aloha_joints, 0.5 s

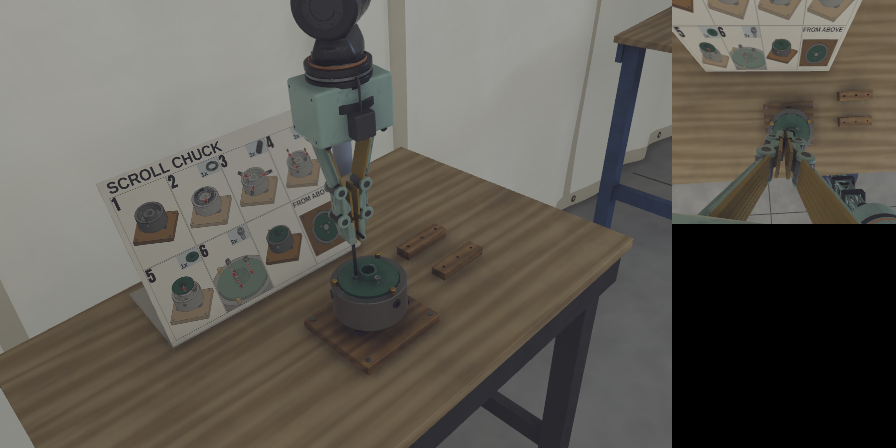R joints 57 34 110 0 36 -136, 419 -599 1070, 0 0 -100, -98 20 0, 4. Torso joints 223. Camera 922 -4 1597, -52 -65 -56, -75 66 -8
[0.996, 0.598, 1.917, 0.003, 0.631, -2.371, 0.02, 0.223]

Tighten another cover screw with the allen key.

[0.996, 0.600, 1.921, 0.003, 0.620, -1.798, 0.00, 0.223]
